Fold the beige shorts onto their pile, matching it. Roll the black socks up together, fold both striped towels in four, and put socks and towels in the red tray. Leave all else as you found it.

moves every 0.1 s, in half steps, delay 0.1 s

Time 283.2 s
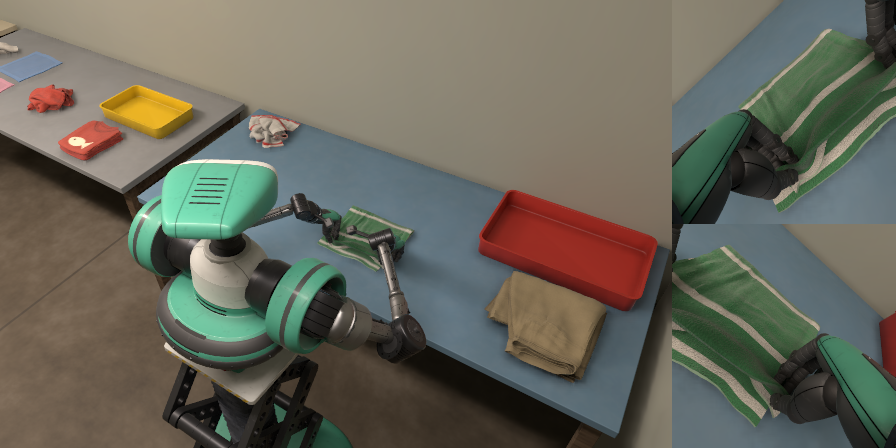C543 R536817546494600504544500590006t514534625i521558626m504552627r487548622l472549609e535773437 L494817573505600495431500428000t515465625i523449626m503451626r487453621l472451609e393775532

Rt501503499i500493500m500497498 Lt507453473i496526486
Li496527486
Ri500491498
Rt501515496i499492497m501494497
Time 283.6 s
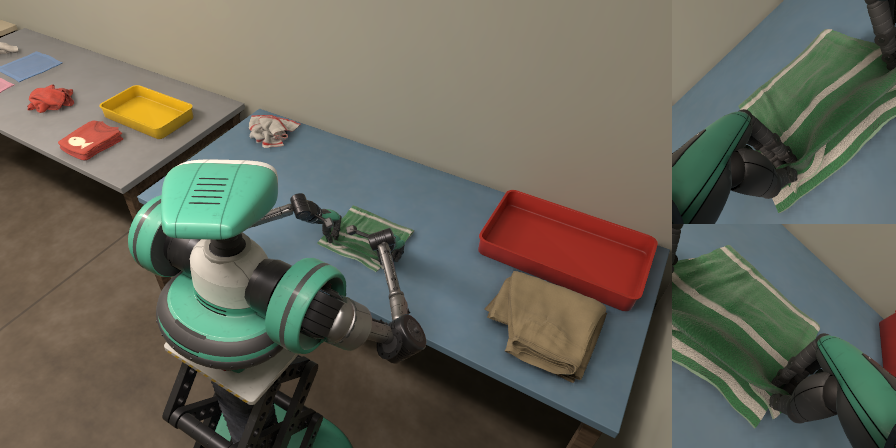C543 R536817546494600504544500590004t515533626i521553627m503551627r487547622l472549609e535773437 L494817573505600495431500428000t514464625i522448626m505450626r487453621l472452609e393775532

Rt504532488i498485494m501490495 Li496528485
Rt506545476i497478488m502486492
Rt507547473i498475487m502484491
hold
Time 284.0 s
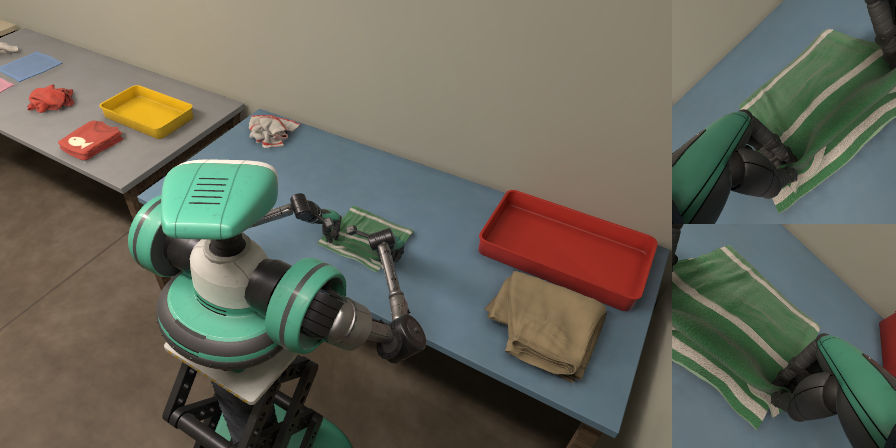C543 R535817546494600504544500590000t515538625i521553626m501550626r487547622l472549609e535773437 L494817573505600495431500428000t514464625i522448626m505450626r487453621l472452609e393775532

hold
hold
Rt506545473i497473486m503485492
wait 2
Rm502484491
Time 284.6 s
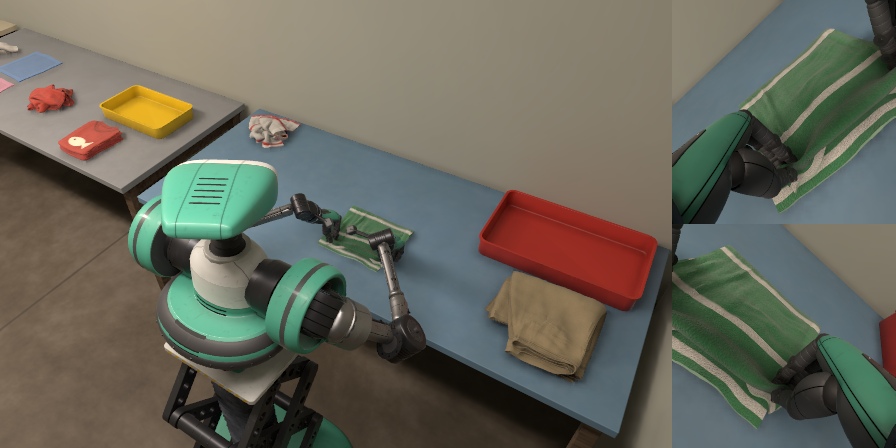C543 R535817546494600504544500590000t516539625i521553626m503551627r487547622l472549609e535773437 L494817573505600495431500428000t514464625i522448626m505450626r487453621l472452609e393775532

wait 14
R503478507502500500500 L502478510504500497500
R507454515506500497500 L505458517505500495500
R510440520507500497500e512480512 L509444525505500495500
R512446520507500497500 L511446524505500495500
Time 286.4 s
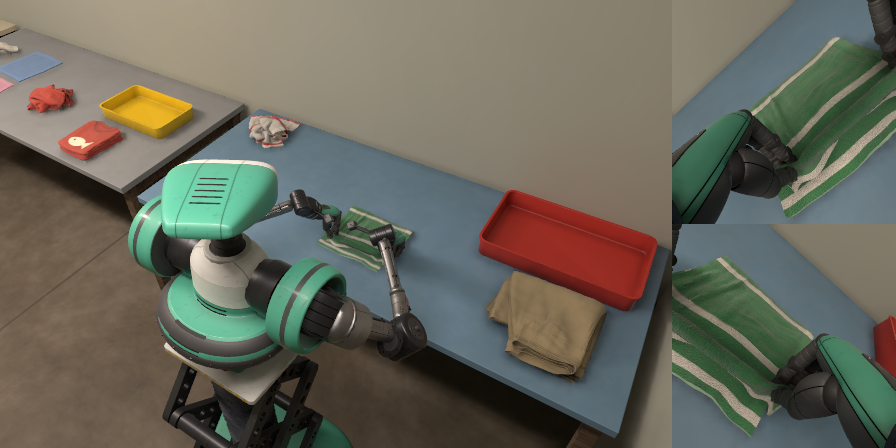C543 R536811548495600506544497590000t516539625i521553626m503551627r487547622l472549609e536772438 L494812575507600497431503428000t514464625i522448626m505450627r487453621l472452609e393774532

R515446524507500497500i497472486 L511446526507500493500
R515450524509500496500 L513450526507500493500m501516491
R515450528509500494500 L514450530509500492500
R516452530509500494500 L516452532509500492500
